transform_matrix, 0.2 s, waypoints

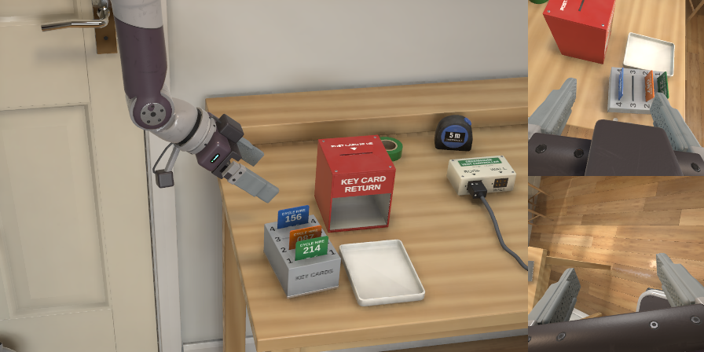R 362 -53 285, 44 53 -72, 34 -84 -41, 94. L 180 656 165, -4 75 -66, 100 5 1, 94. Camera 1311 447 959, -81 15 -57, 17 98 2
right matrix: 0.829 0.341 0.443 0.362 0.062 -0.844 0.533 -0.053 0.556 -0.414 -0.721 0.285; gripper: 0.094
left matrix: -0.040 0.999 -0.037 0.180 0.658 0.054 0.751 0.656 0.752 0.005 -0.659 0.165; gripper: 0.094

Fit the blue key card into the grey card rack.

right matrix: 0.829 0.342 0.443 0.361 0.062 -0.843 0.534 -0.053 0.556 -0.415 -0.720 0.285
left matrix: -0.093 0.991 -0.094 0.199 0.648 0.132 0.751 0.647 0.756 0.009 -0.654 0.147
